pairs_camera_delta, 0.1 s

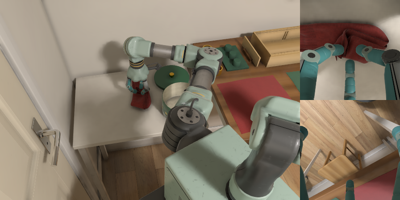R 464 165 799, 4 66 75, -49 -64 59, 142, tips 0 -82 147, 71 41 147, -71 41 147. L -47 -46 1145, 4 66 75, 69 53 -50, 25, tips 0 20 146, 18 -10 146, -17 -10 146. Base. Camera 884, -4 -66 -75

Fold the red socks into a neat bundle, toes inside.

R: position x=+0 y=+0 z=+0 rotation rx=+0.1 ry=+0.0 rz=+0.0 | L: position x=+3 y=-3 z=+3 grip=-1 thumb thumb_x=+0 thumb_y=+0 thumb_z=+0 index index_x=+0 index_y=+0 index_z=+0 middle middle_x=+0 middle_y=+0 middle_z=+0 | base forward=+0 left=+0 turn_left=+0.0
